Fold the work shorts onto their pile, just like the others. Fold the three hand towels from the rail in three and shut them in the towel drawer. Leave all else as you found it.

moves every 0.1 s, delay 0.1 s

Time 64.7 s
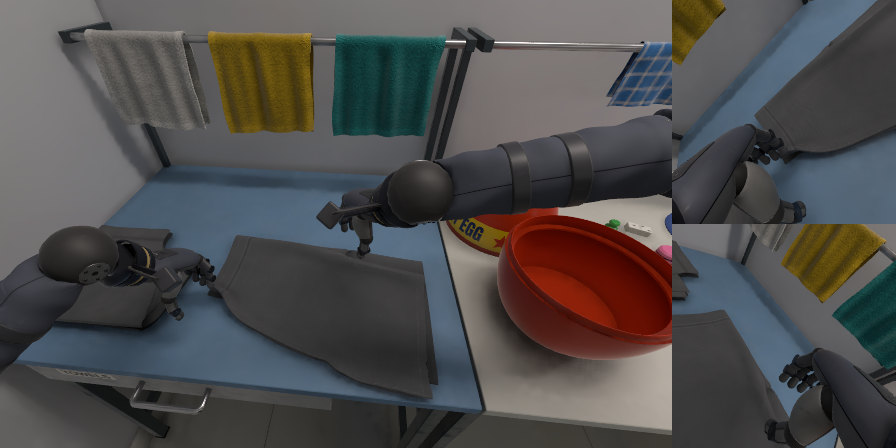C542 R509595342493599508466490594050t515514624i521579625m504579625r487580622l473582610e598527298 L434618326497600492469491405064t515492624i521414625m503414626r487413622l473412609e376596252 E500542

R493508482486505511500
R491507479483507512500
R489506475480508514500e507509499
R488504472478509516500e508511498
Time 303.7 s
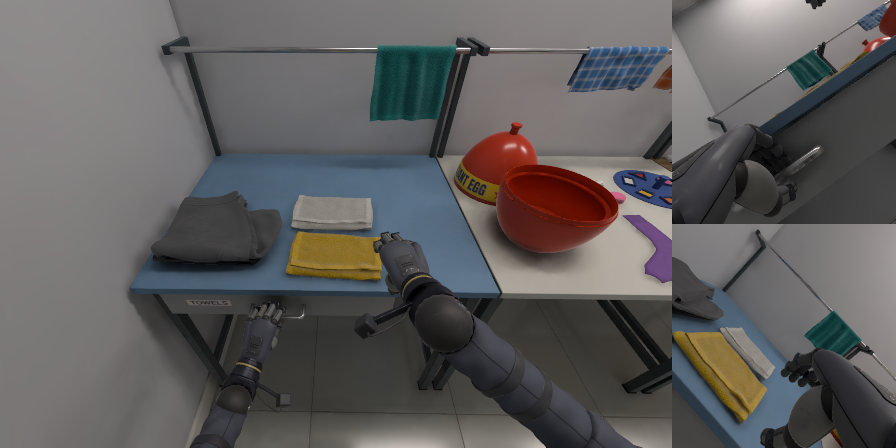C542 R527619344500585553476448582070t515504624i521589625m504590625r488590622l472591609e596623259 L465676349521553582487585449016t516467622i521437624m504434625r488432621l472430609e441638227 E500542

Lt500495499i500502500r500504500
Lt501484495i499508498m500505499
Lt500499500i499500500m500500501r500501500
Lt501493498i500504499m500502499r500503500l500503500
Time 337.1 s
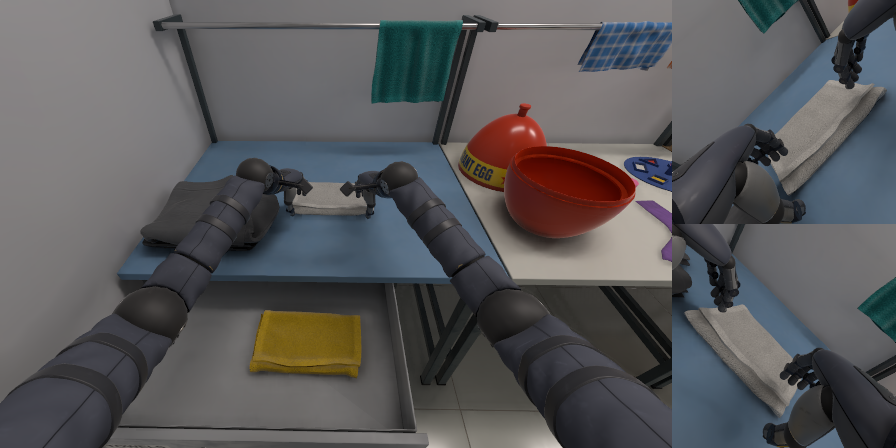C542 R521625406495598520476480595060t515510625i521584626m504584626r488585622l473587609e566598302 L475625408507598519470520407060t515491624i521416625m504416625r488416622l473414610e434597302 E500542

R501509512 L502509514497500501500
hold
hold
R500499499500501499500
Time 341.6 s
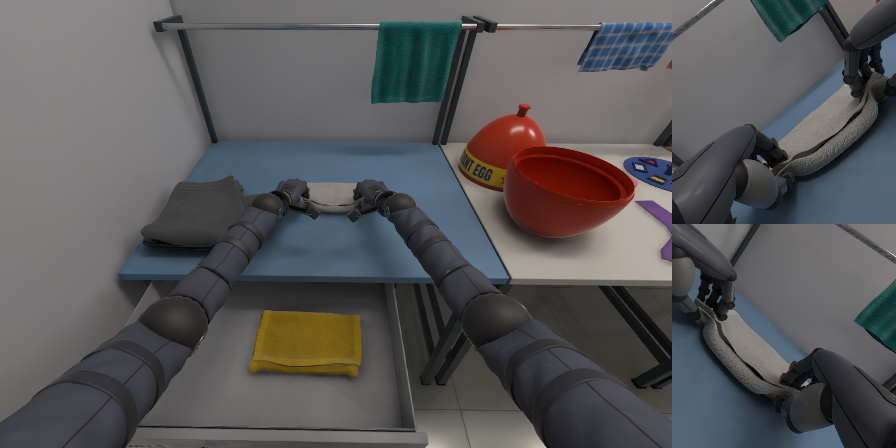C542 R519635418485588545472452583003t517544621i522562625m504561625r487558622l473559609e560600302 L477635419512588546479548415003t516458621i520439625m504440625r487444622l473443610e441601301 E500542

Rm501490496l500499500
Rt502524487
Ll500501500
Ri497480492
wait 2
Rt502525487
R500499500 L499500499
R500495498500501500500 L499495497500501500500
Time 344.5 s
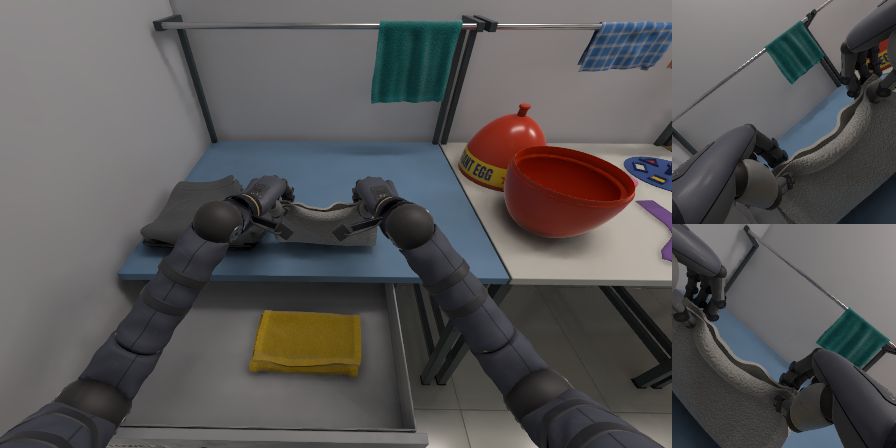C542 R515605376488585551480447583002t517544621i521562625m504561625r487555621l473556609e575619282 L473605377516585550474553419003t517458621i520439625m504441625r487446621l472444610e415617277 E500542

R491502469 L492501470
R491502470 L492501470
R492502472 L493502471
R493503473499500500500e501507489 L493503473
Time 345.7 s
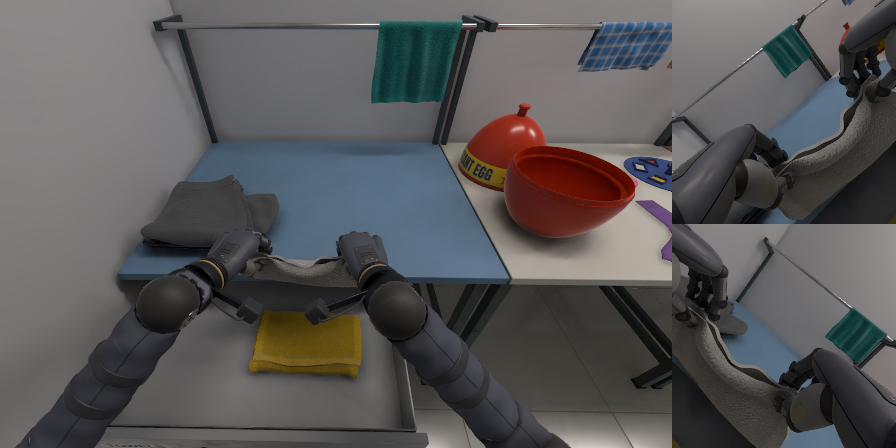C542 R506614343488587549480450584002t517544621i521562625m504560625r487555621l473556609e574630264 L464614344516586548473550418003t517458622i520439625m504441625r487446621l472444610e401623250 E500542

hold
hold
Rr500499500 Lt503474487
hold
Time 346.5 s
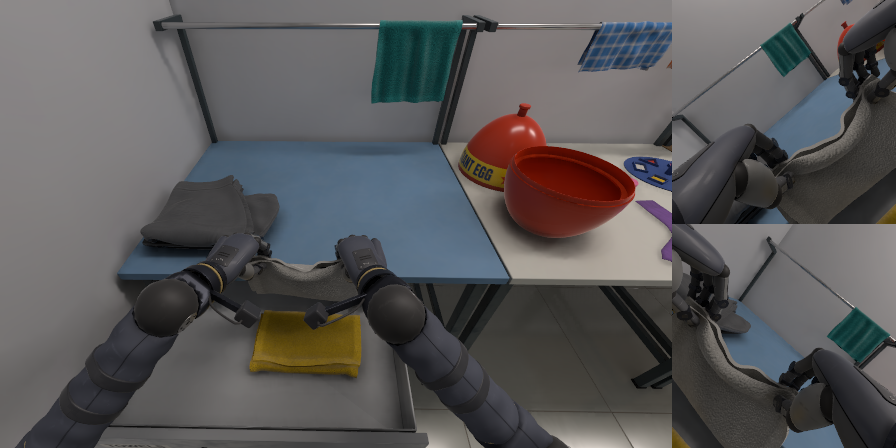C542 R506615342489587548479451584002t517544622i522562626m504560625r487555622l473556609e574630263 L464615343516587547473550417003t517457622i520439626m504441625r487446622l472444610e401623249 E500542

Lt502473486r500501500
Lm501511495
Li499522492l500501500
Lr500501500
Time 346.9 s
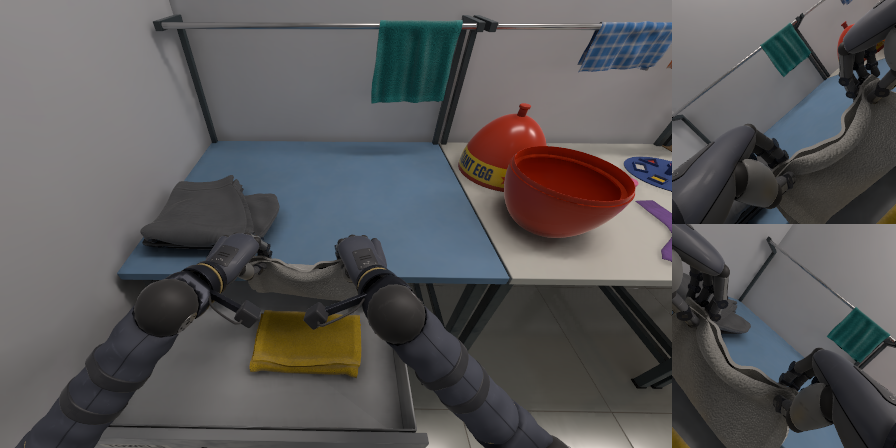C542 R506615342489587548479451584002t517544622i522562626m504560625r487555622l473556609e574630263 L464615343516587547473550417002t517458622i521439626m504441626r487447622l472445610e401623249 E500542

hold
Lt503472485i500522491m500511495r500501500
Lr500501500
Lm501511495
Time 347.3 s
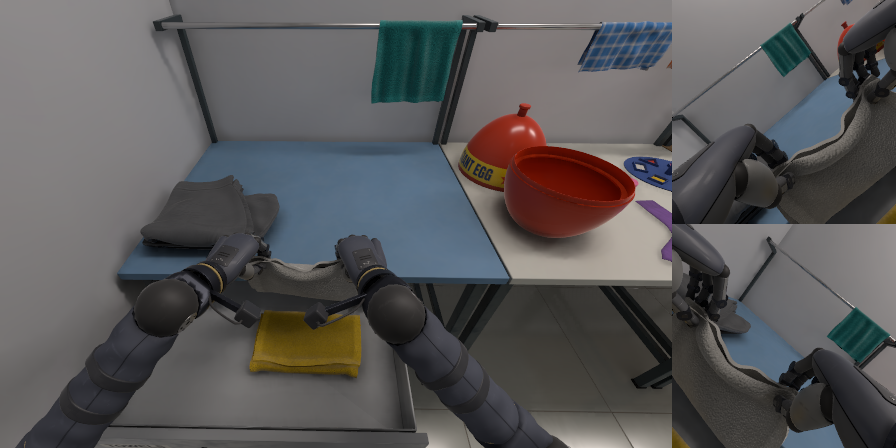C542 R506615342489587548479451584002t517544622i522562626m504560625r487555622l473556609e574630263 L464615343516587547473550417002t516458622i518440626m504442626r487447622l472446610e401623249 E500542

hold
hold
hold
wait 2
R500504500 L500503501
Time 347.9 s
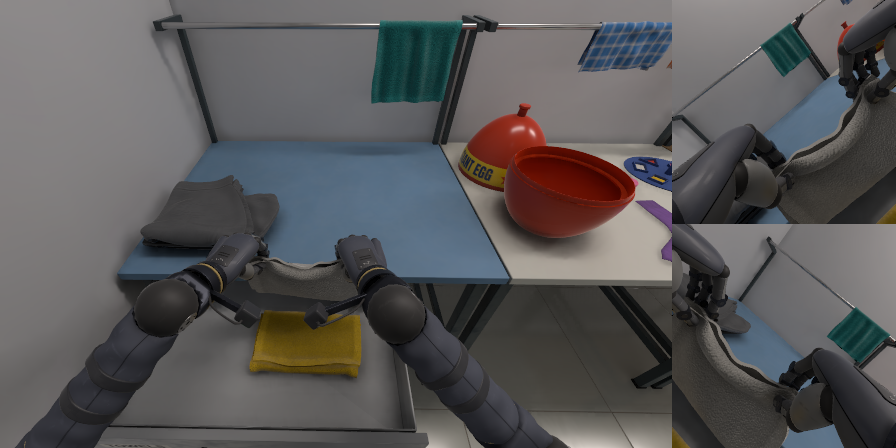C542 R506615342489587548479451584002t517544622i522562626m504560625r487555622l473556609e574630263 L464615343516587547473550417002t515458622i516440626m504442625r487448622l472446610e401623249 E500542

R500508501 L500508501
R500511502499500500500 L500512502499500501500
R500514502 L499514502
R500517502498501500500 L499517502499500500500
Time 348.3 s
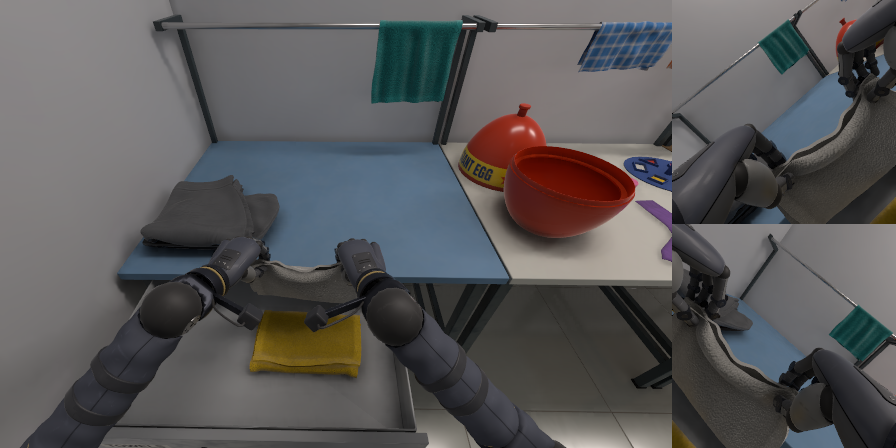C542 R506619343489587547479451585002t517544622i522562626m504560625r487555622l473556609e574631262 L464619344515587546473549417002t515458622i516440626m504442625r487448622l472446610e401623248 E500542

R500519501m501490496 L499520501498500500500
R500521500498500499500 L500521501498499501500
R500522500t503526487 L500521501498499501500
R501523500498500500500 L500522500498500500500
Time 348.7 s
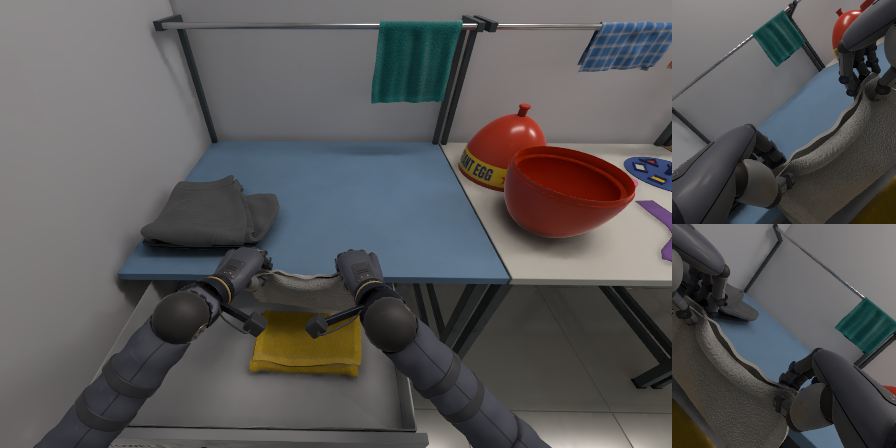C542 R506628343490589545479454586002t517544622i522562626m504560625r487555622l473556609e575632259 L464628345514589544473546416002t516458622i516440626m504442625r487448622l472446610e402625245 E500542

R500523499498500500500i498479492e505501494 L500522499498500500500
R500521499498500499500m500489495l500499500 L500521498498500501500
R501519498498500499500t503526486r500499500 L500520497498500501500
R500517493498500500500i500478491 L500517493498500501500
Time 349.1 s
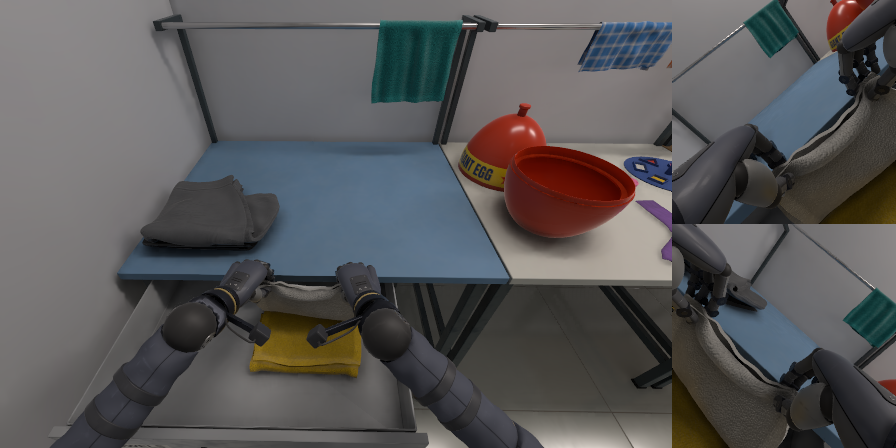C542 R506636343490590543478456587002t516544622i520562626m504560626r487555622l473556609e577632256 L464636344514590541472544414002t516458622i516440626m504442625r487448622l472446610e403626242 E500542

R499515487497500500500 L500515487498500501500
R499514483497500499500 L500513483497500501500
R499513481497500499500 L499513481497500501500
R499513481497500499500 L499514482497500501500
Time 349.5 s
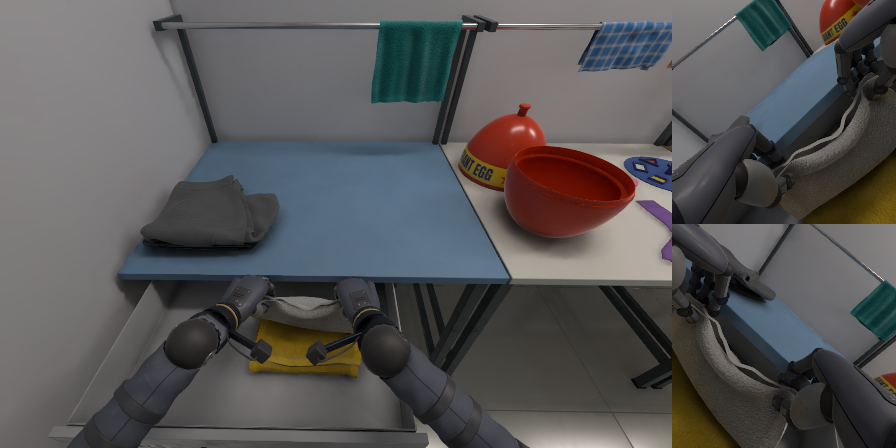C542 R506644337491592538478461589002t518544622i524561626m503560625r487554622l472555609e577634251 L463644338512592538472540413002t516458622i516440626m504442625r487448622l472446610e403626237 E500542

R500513483497500499500 L500513483496500501500
R500513483496500499500 L500513483496500501500
R499513483496500499500 L499514483496500501500
R499514483496500499500 L499513484496500501500
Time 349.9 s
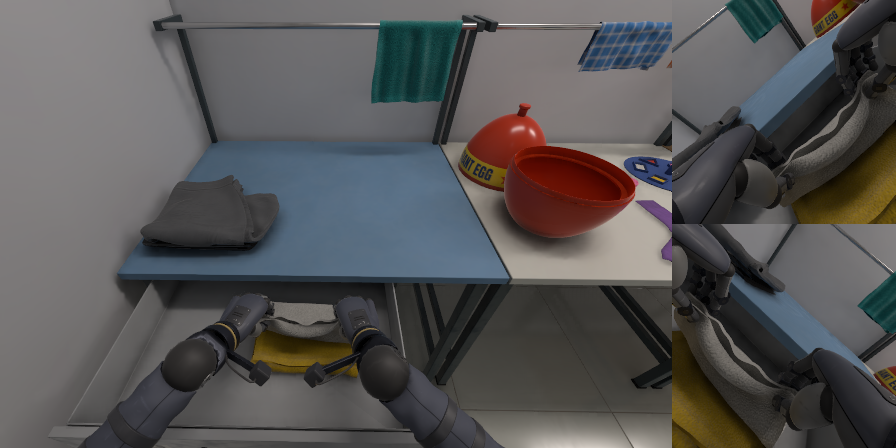C542 R506650329492594534477466591002t518544622i524561626m503560625r487554622l472555609e578635244 L463650330511594533471535411002t516458622i516440626m504442625r487448622l472446610e402626230 E500542

R499514484496500499500 L500513484496500501500
R500513485496500499500 L500514484497500501500
R500513485497500499500e503500492 L500513485497500501500
R499512487497500499500 L500512487497500501500
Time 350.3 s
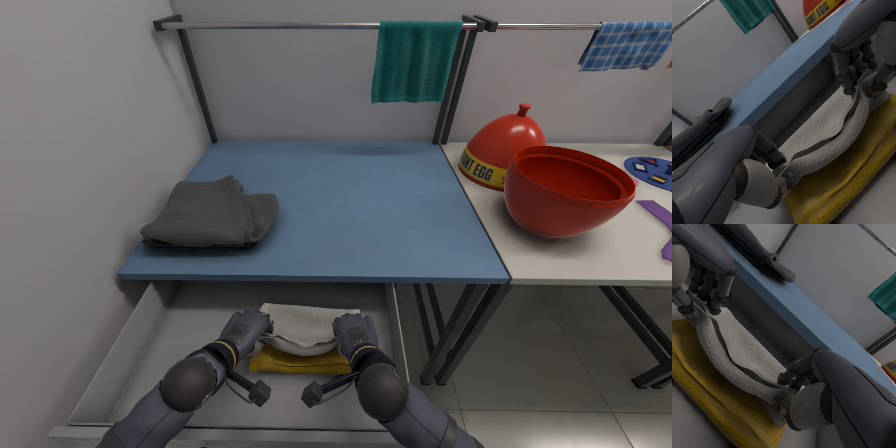C542 R505656322494596528477471593002t518543622i524561626m503560625r487554622l472555609e578635239 L463656323509596528471529409002t516458622i516441626m504442625r487448622l472446610e402626225 E500542

R499511489 L500511489497500501500
R499509491498500500500 L500509491498500501500
R500507494 L500506494
R500503497499500500500i496479492 L500503497499500500500
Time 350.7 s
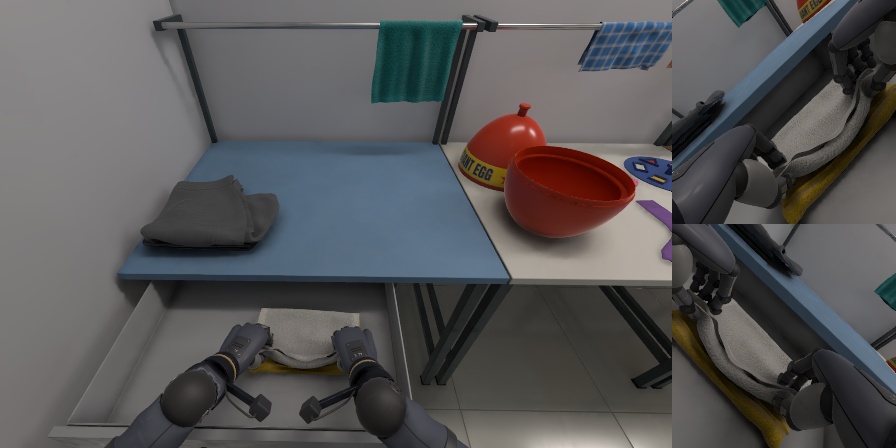C542 R505660317494597525477474594002t518543622i524561626m503559625r487554622l472555609e579635236 L463660319508597525470526408002t516458622i516441626m504442625r487448622l472446610e402625221 E500542

L500501499
R500500500
Rt502527485i498478491r500499500l500499500
Rt503527486
R500499500499500499500t501520491i499483494m501492497r500501500l500501500 L500499500499500501500t502479491i504517494m500508497r500499500l500499500
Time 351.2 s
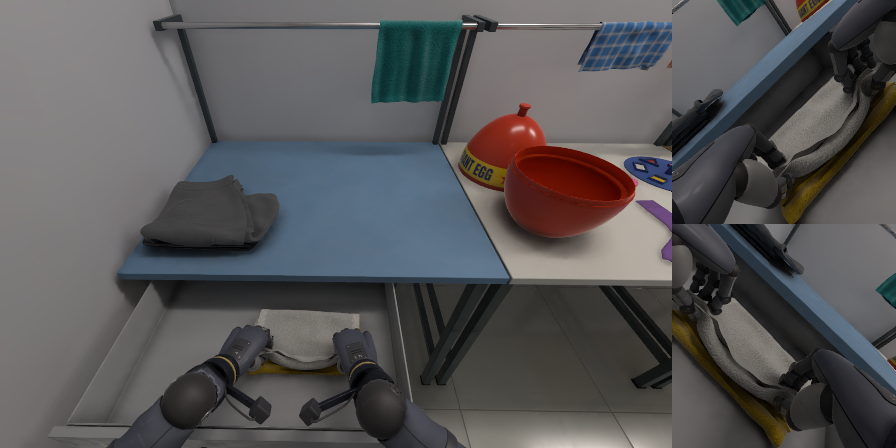C542 R505661316494597525477475594002t516543622i521561626m503559625r487553622l472555609e579635235 L463661318508597524470525408002t516458622i516441626m504442625r487448622l472446610e402625220 E500542

R500498500498500499500t500502499i500493498m501498499r500506500l500506500 L500498500t500496498i504508497m500501498r500494500l500495500
R501499499t499490502i501500499m501503500r501508500l499509500 L499499499499500500500t499509501i503498499m500496499r500490500l500493500
R501500497t498489502m501502500l500507500 L499500497t497509501i502499499m500497499r500493500l501494499e496497500
R501500495498500500500t498483501i500507499m501508499r500509500l500508500 L499500495498500501500t497515501i501492499m500491500r501492500l499489500e496497502
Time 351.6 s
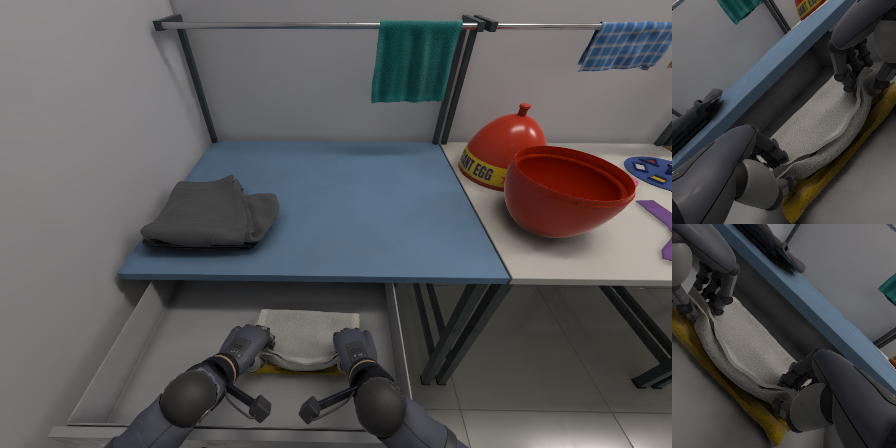C542 R505661316495597523477476594006t516540623i521561626m504560625r487558622l472560609e579635236 L463661318508597523470524408006t517461623i520440626m504440625r487443622l472442610e402625221 E500542

R501500495496500499500t499489501i500504500m500503500r500504500l501504500 L498500495496500502500t498510501i501494500m500495500r500495500l500493500
R501499496496500499500t500488500i500510500m500510500r500510500l500510500 L498499495496500501500t499512500i500489500m500490500r500491500l500487500
R501499496497500499500t500498500i500503500m500503500r500505500l500505500 L499499495497500500500t500503500i500496500m500496500r500494500l501494500
R502499495498500499500t500492500i500510500m500511500r500511500l500512500 L499499495498500501500t501508500i500491500m500490500r500490500l500489500
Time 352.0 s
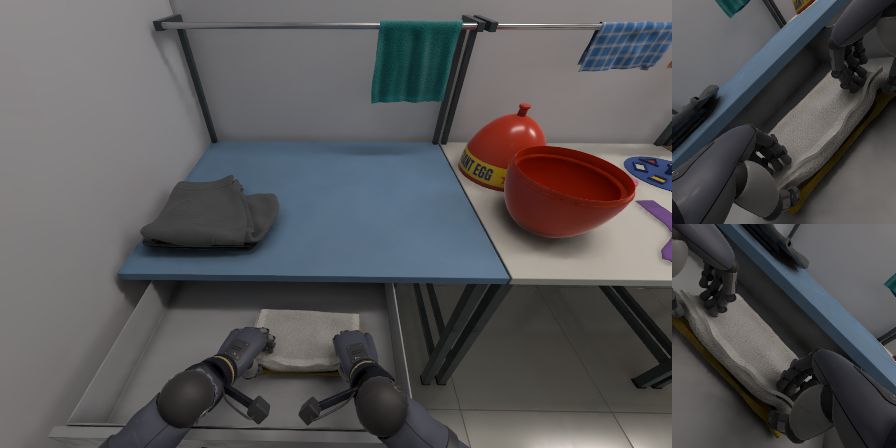C542 R506661314496598518476481595031t515523625i521569625m504569625r488568622l472570609e578635236 L462661315506598518469519407032t514477624i521430625m504431625r487432622l472429609e400624222 E500542

R502499494498500500500t500499500i500503500m500503500r500504500l500504500 L498499495498500501500t501503500i500497500m500496500r500494500l500496500
R501499495498500500500t500490500i500510500m500510500r500511500l500510500 L498499495498500500500t501510500i500489500m500489500r500488500l500490500
R501499495t500498500i500502500m500502500r500503500l500502500 L498499495t500503500i500497500m500497500r500496500l500497500
R501498496t500490500i500509500m500509500r500510500l501506500 L499498496t500509500i500491500m500492500r500491500l500492500
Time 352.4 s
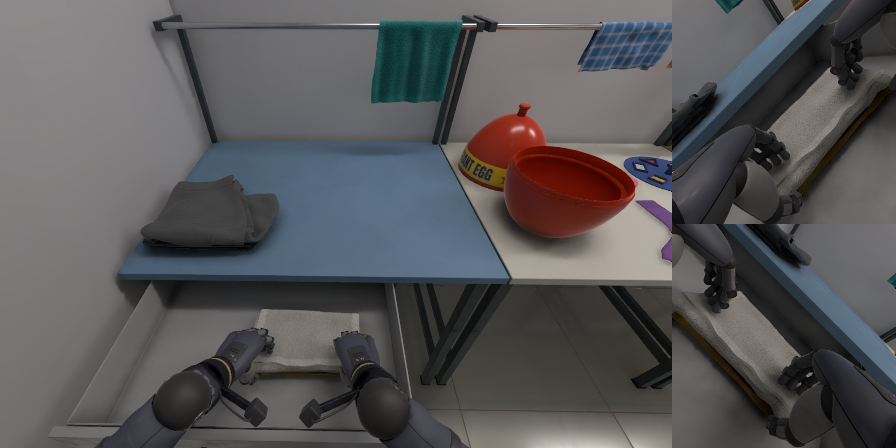C542 R506660311497599516476484596045t515517625i521577625m504577625r488578622l472580610e579635235 L461660313506599515469516406047t515484624i521422625m504422625r487421622l472420610e399623221 E500542

R501495498501500500500r500506500l501505500 L500495498501500500500
R501482503506500501500i500506500l500505500 L499483503506500499500t500505500
R501470507512500503500t501498500i500502500r500501500 L498470508512500497500t500501500i500499500m500499500r500499500
R501465507515500504500e509498498 L497464508515500495500
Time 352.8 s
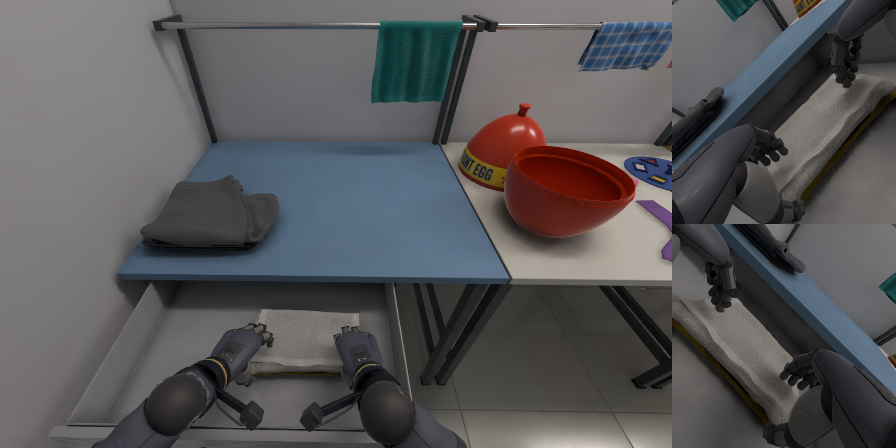C542 R507655312495597522477478595059t514510625i521584625m504584625r488584622l473585610e579635234 L461655313507597522470523407060t515490624i521416625m504416625r487415622l472414610e398622220 E500542

R502465505516500504500t500505500i500496500m500496500r500496500l500497500 L496465505515500495500t500495500i500505500m500504500r500504500l500503500
R504468504516500504500t500509499m500498500 L496469503515500495500t500494500i500503500m500501500r500505500l500504500
R505473501514500503500t500503500m500497500r500497500l500499500 L496473502514500495500t501483499i500508500m500504500
R504485500508500502500t500508499i500495500m500497500r500498500l500499500 L497484501508500497500t500496500i500502500m500501500
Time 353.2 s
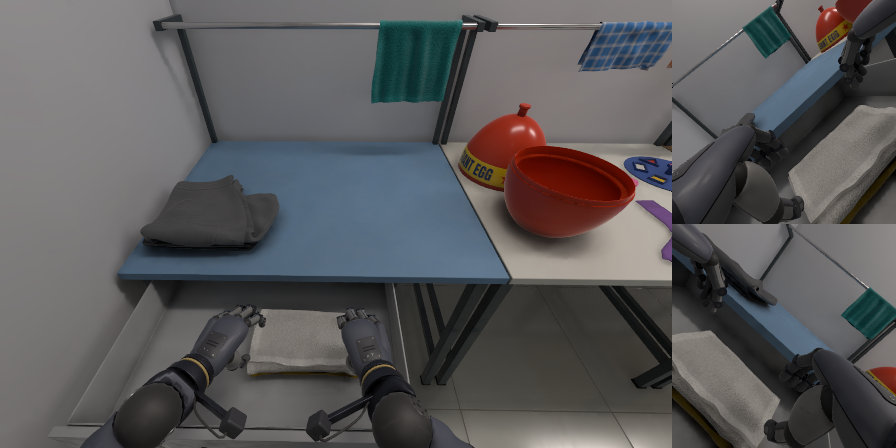C542 R508640315490589544479455587051t515515624i521580625m504581625r488581622l473583610e583634232 L459640316514589543472545415052t515486624i521419625m504418625r487419622l472417610e396619214 E500542

R501495500t500498500i500499500m500498500r500499500 L499495500t501488498i500508499m500505499
Lt499507500i500498500m500501500
hold
R500500500 Lt499509501
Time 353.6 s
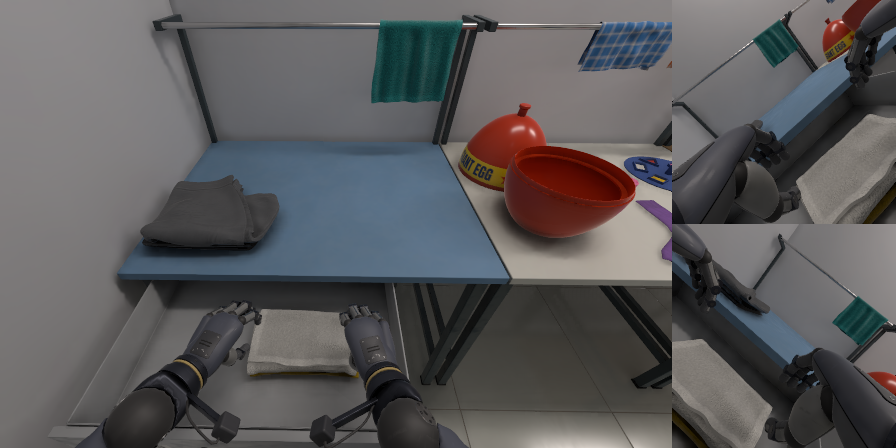C542 R508637315488587548479451585049t515515624i521579625m504579625r488580622l473582610e585634230 L459637317516587547473549417042t515479624i521423625m504422625r487420622l472418610e396618211 E500542

R500497500e501496501 L500497500e500496500
R500491500e501490501 L500491500e500490500
R500484500e501483500 L500484500e500484499
R500478500e500480500 L500478500e500480500
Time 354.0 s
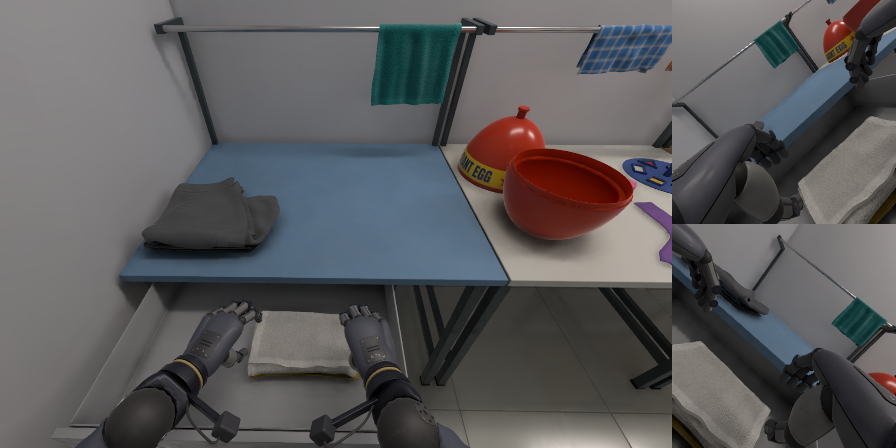C542 R508637315488587548479451585050t515514624i521579625m504579625r488580622l473582610e585635231 L459637317516587547473549417050t515485624i521421625m504421625r487420622l472418610e396619211 E500542

R500474500e499479501 L500474500e499478502
R500475500e499479501 L500475500e498478501
R500477500e500479501 L500477500e499479501
R500479500e500480500 L500478500e500480500
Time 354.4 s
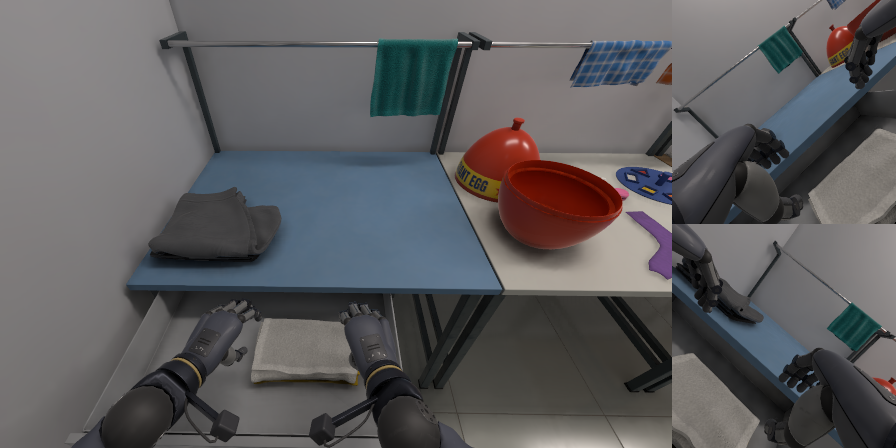C542 R508636315488587548479451585050t515514624i521579625m504579625r488580622l473582610e584634231 L459636317516587547473549417050t515485624i521421625m504421625r487420622l472418610e395618211 E500542

R500480500e500480500 L500479500e500480500
R500480500e501480500 L500481500e500480499
R500481500e501480499 L500481500e500480499
R500481500e501480499 L500481500e500480499
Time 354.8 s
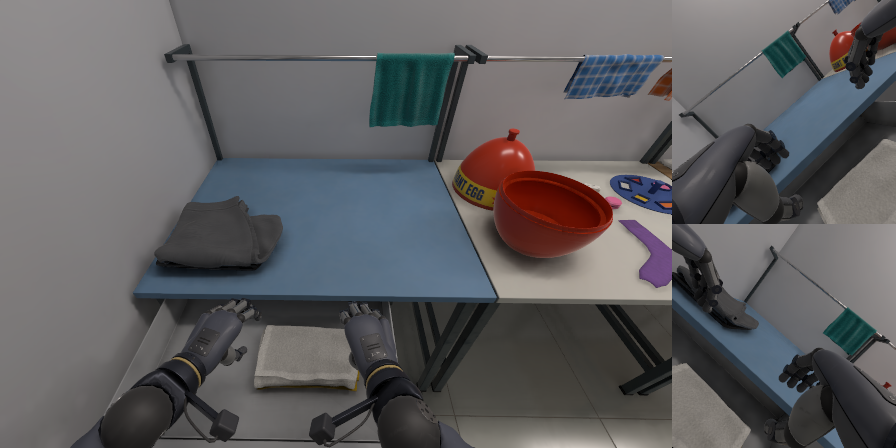C542 R508635315488587548479451585050t515514624i521579625m504579625r488580622l473582610e584634232 L459635317516587547473549417050t515485624i521421625m504421625r487420622l472418610e395618212 E500542

R500481500e501480499 L501481500e500480499
R500480500e500479500 L501480500e500480499
R500481500e501479499 L500481500e501479499
R500485500e502478498 L500485500e502480497
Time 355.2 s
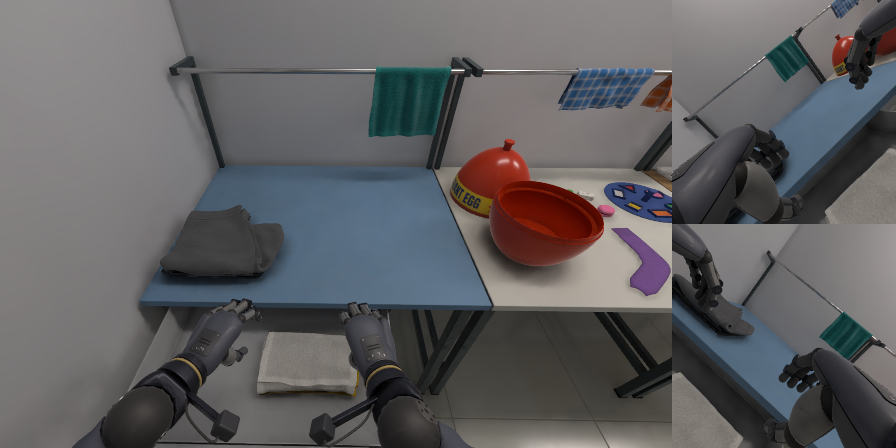C542 R508636315488587548479451585050t515514624i521579625m504579625r488580622l473582610e584635232 L459636317516587547473549417050t515485624i521421625m504421625r487420622l472418610e395619211 E500542

R500491500e502486498 L500492500e501487498
Le500496499
R500500500
hold
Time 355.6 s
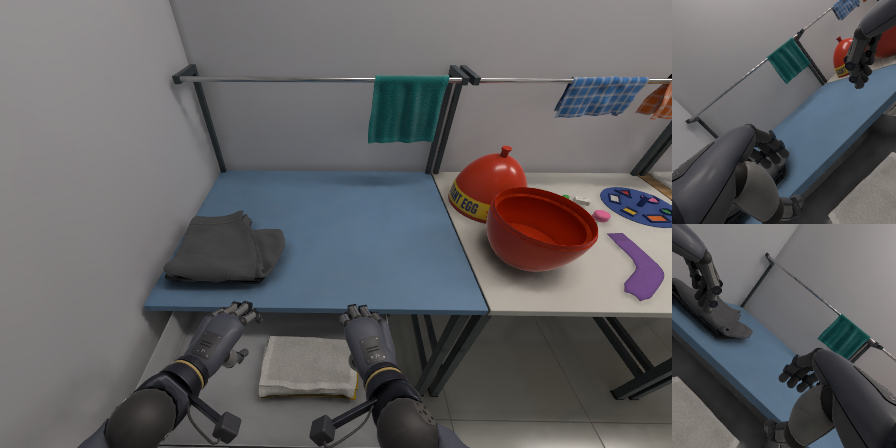C542 R508638315488587548479451585050t515514624i521579625m504579625r488580622l473582610e585634231 L459638317516587547473549417050t515485624i521421625m504421625r487420622l472418610e396619211 E500542

hold
hold
L499503492t500499500i500501500m500501500r500501500l500502500
L499508483498500501500t500496500i500504500m500504500r500504500l500503500
L499513474497499501500t501494500i500502500m500501500l500504500
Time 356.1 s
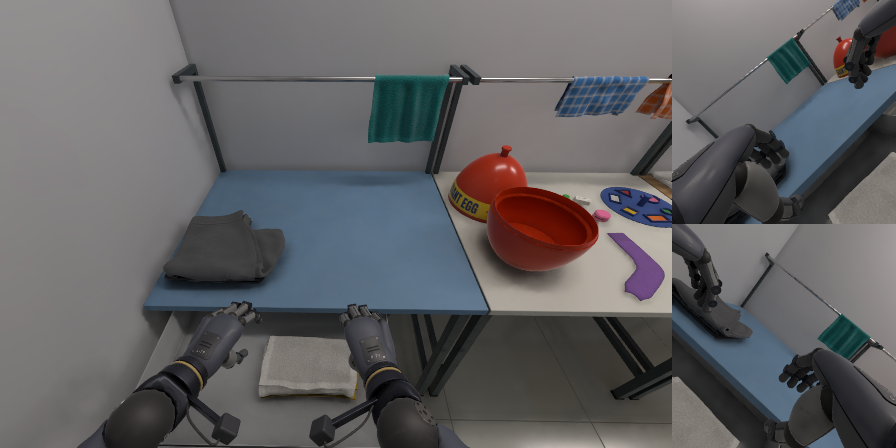C542 R508637315488587548479451585050t515514624i521579625m504579625r488580622l473582610e585634231 L458638315516587547473549417050t515485624i521421625m504421625r487420622l472418610e396618209 E500542

L499516469497499501500t501486498i500506499m500503499r500505500l500505500
L499519465496500502500t500496500i500505500m500504500r500505500
L499520464495500502500t500497500r500506499l500503500
L498522465495499502500t500500501i500503501m500504501r500506499l500504500
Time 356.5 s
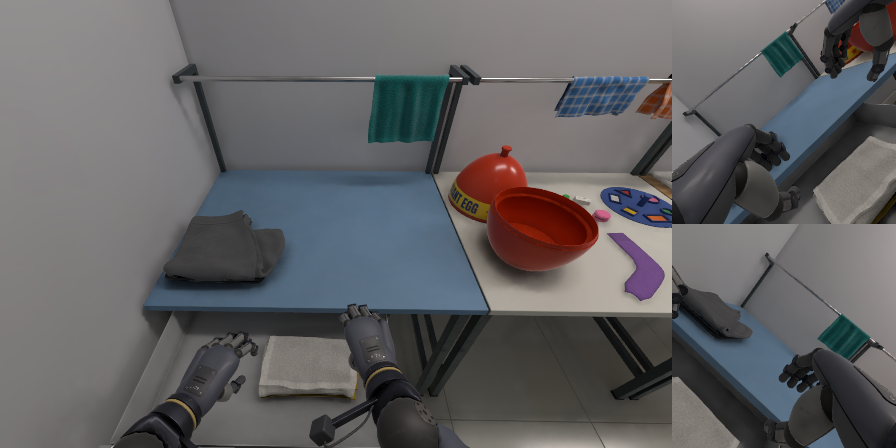C542 R508637315488587548479451585050t515514624i521579625m504579625r488580622l473582610e585634231 L458645302513590542473544415034t515475623i521426625m504425624r487426622l472424610e398613195 E500542

L499523465495499502500t500494500i500507500m500507500r500506500l500508500
L500523463496499501500t500497500i500505500m500510500l500509500
L500523461496498501500t500494500i500508500m500508500r500508500l501507500
L500523460495498501500t500492500i500509500m500508500r500505500l501504500
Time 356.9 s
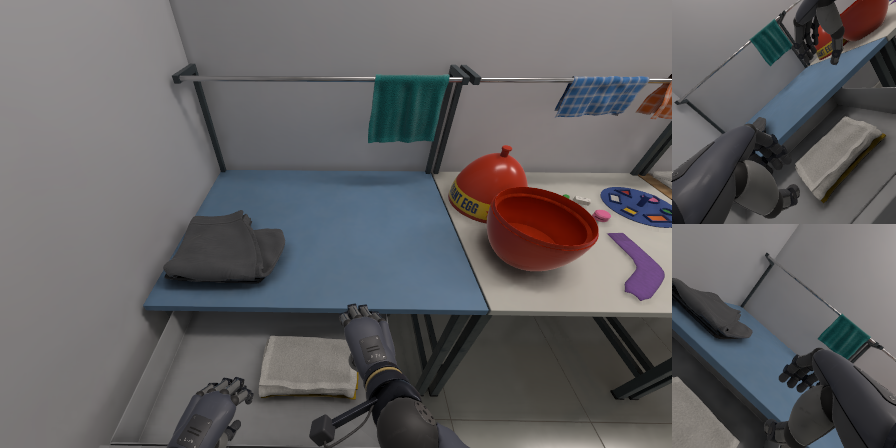C542 R508637315488587548479451585050t515514624i521579625m504579625r488580622l473582610e585634231 L457655286511593536473538411025t515473624i521433625m504433625r487433622l472431610e404605180 E500542

L502525461495498501500t500492498i500504499m500500499r500505500l500504500
L502527471496497501500t499500500i500503500m500503500r500503500l500504500
L501529482t500498500i500504500m500504500r500505500l500506500
L500533493501499500500t500500501i500503500m500504500r500505500l500506500
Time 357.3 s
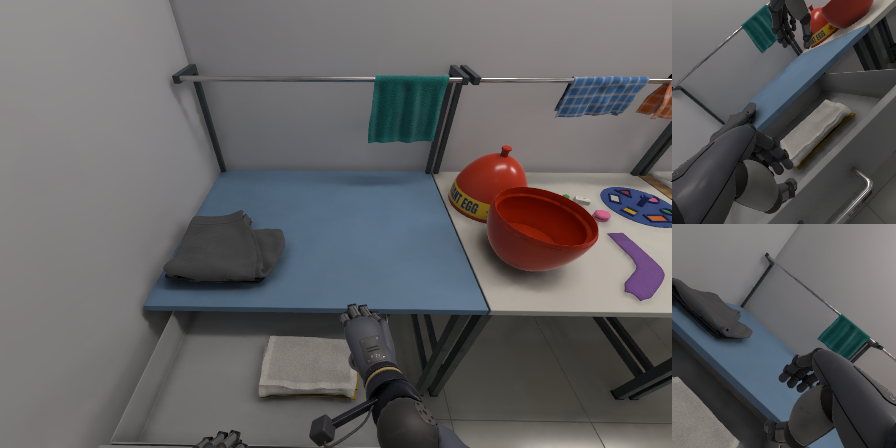C542 R508637315488587548479451585050t515514624i521579625m504579625r488580622l473582610e585634231 L458666270508595530476532408012t515466623i521439625m504438625r487439622l472437610e416597167 E500542

L500535501503500499500t500497501i500505500m500505500r500505500l500506500
R500500500 L500531505503500499500t500497500i500505500m500504500r500506500l500506500
L500523506503500500500t500496500m500504500r500505500
L500512504502500500500t500495500i500505500m500505500
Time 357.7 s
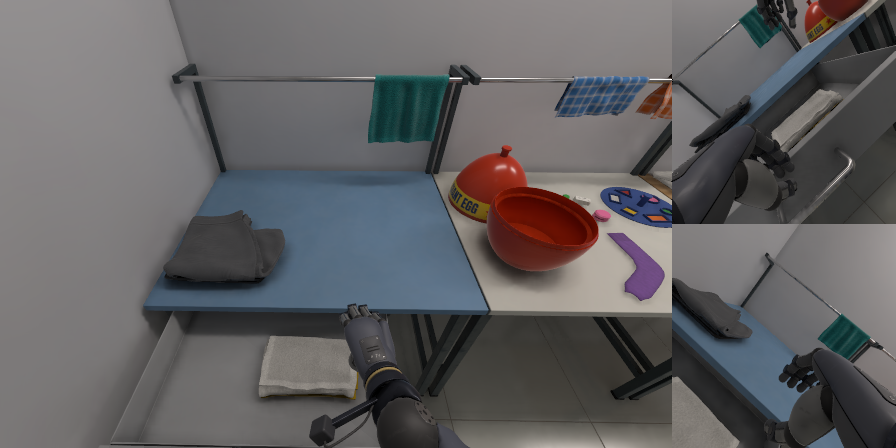C542 R508637315488587548479451585050t515514624i521579625m504579625r488580622l473582610e585634231 L458681269509594533477534409006t515465624i521444626m504444625r487445622l472444610e425603167 E500542

Lm500502501
Lt500495500i500503500
Lt500492497i499505498
L499500502t502479491i499512495m500504498
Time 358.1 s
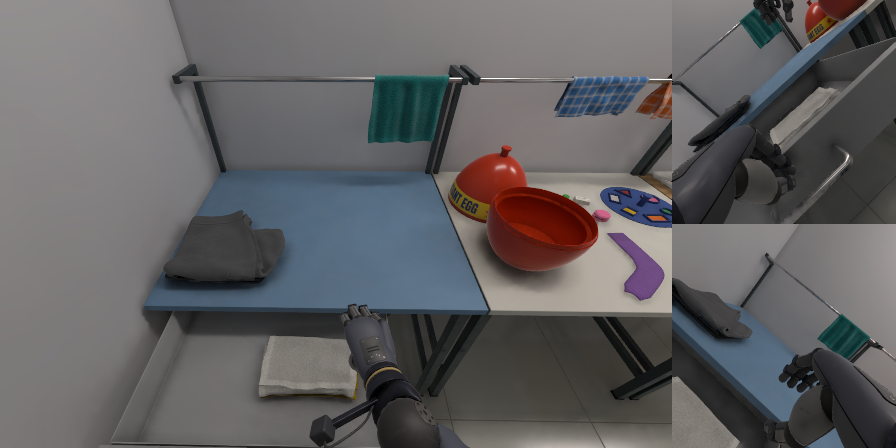C542 R508637315488587548479451585050t515514624i521579625m504579625r488580622l473582610e585634231 L458684270509593535477536410000t515461625i521448626m504450624r488450622l472447610e427605168 E500542

L499501507500500500500t503476489i498514494m500505498
L500501513501500499500t502486495i499509497m500503499
L499502520502500499500t501497499i500504499m500498502
L499502528503500499500t500499499i501503499m500496502
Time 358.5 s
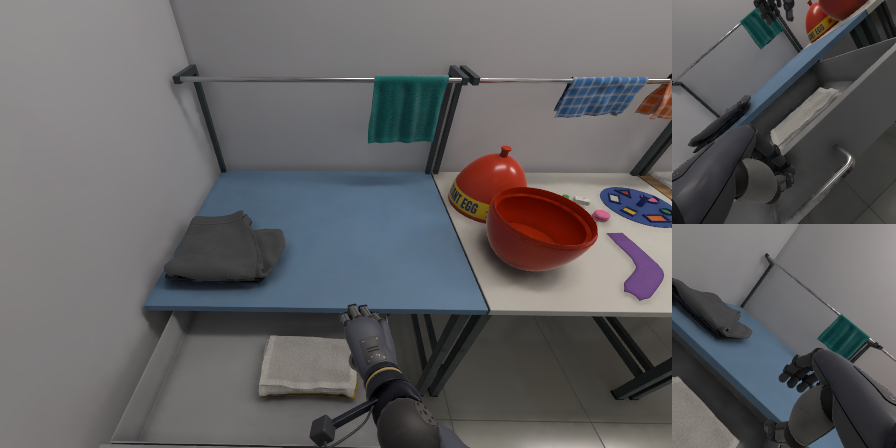C542 R508637315488587548479451584050t515514624i521579625m504579625r488580622l473582610e585634232 L458684272509593536477537410000t515457623i520448626m504455623r488454620l472447610e427606170 E500542

L499503534504500499500t500499499i500502499m500495502
L499502538506500498500t500497499m499495502
L499502538506501498500
L499502538506501498500
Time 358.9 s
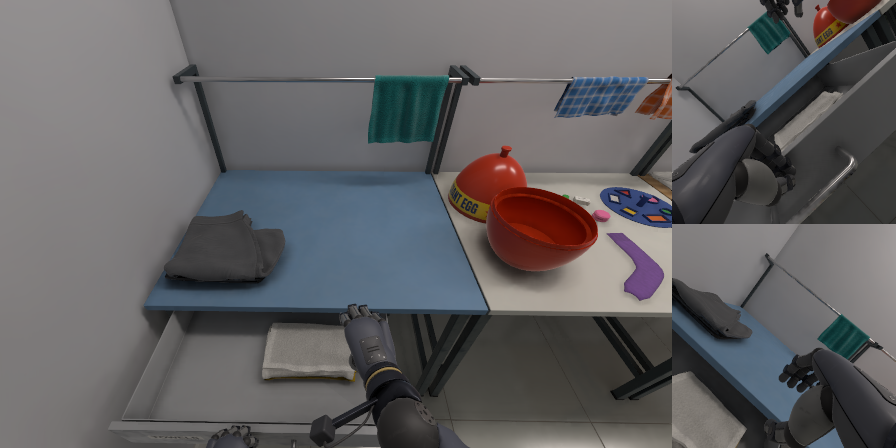C542 R508637315488587548479451584050t515514624i521579625m504579625r488580622l473582610e585634232 L458684284510590543479544413000t515460624i521449626m504455623r489455619l472447610e428613176 E500542

L499501538507500498500
L498501539507500498500
L498501539507501498500
L498500539507501498500
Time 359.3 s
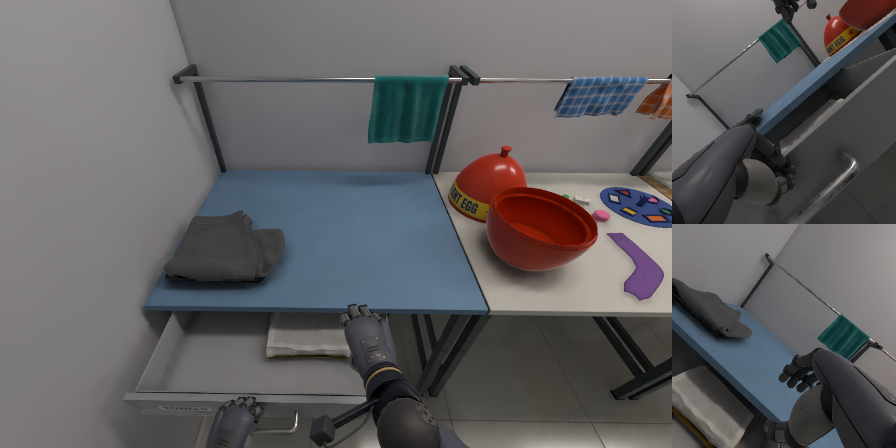C542 R508637315488587548479451584050t515514624i521579625m504579625r488580622l473582610e585634232 L458685298512584553480554418000t515459624i521449626m504455623r488455619l472447610e430621185 E500542

L498500539506500498500
L498499539504500498500
L498499539504500499500
L498499539504501499500
